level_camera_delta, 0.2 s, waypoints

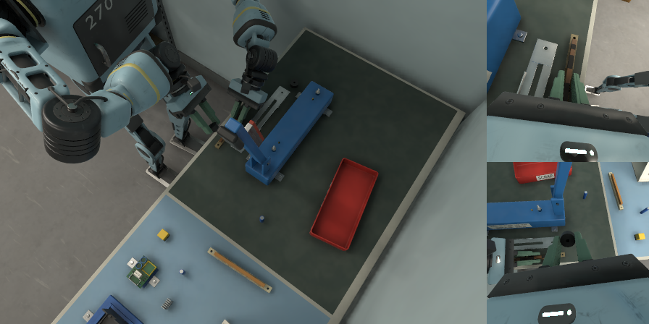R -117 879 469, 52 71 -47, -51 -18 -84, 26. L -62 1039 567, -40 70 -59, -83 1 56, 15. Base. Camera 1055, -3 92 38, 100 4 0

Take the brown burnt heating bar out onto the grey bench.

R500500500500500500474 L501503501500499500513
